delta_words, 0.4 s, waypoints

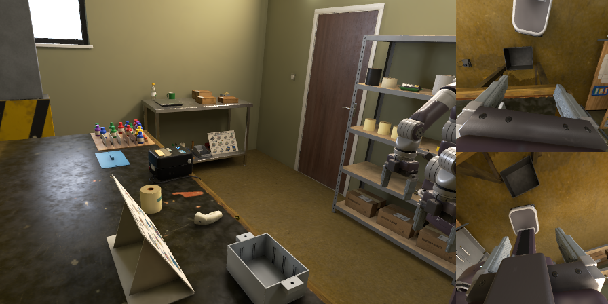R 622 466 986, 0 100 0, -29 0 96, 94. L 599 480 727, 0 100 0, 29 0 -96, 94. Base. Camera 1622, 2 33 94, 100 -5 0

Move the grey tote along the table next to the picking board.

R up 10 L up 9
